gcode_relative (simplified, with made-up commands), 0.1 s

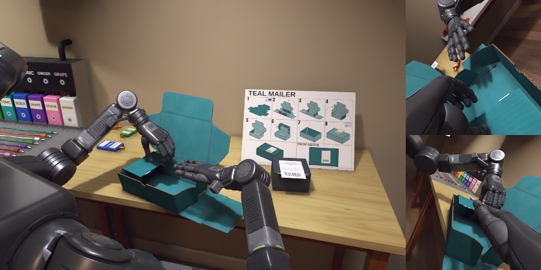R 501 -56 80, -5 49 -87, 27 84 46, 27, tips 55 104 75, 27 141 101, 5 150 106, -17 145 97, -40 123 85. L 575 141 101, 10 -5 -99, 1 100 -5, 41, tips 19 -20 125, 21 -76 125, 4 -76 125, -13 -77 121, -27 -79 110. Base. Camera -130 -514 608, 76 51 -40, 55 -84 -2

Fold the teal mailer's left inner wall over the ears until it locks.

T1 G91 G1 X3.7 Y14.8 Z-7.7 A0.0 B-0.1 C0.4 S26.8
T2 G91 G1 X0.1 Y0.8 Z0.9 A-2.4 B-2.8 C0.8 S41.2
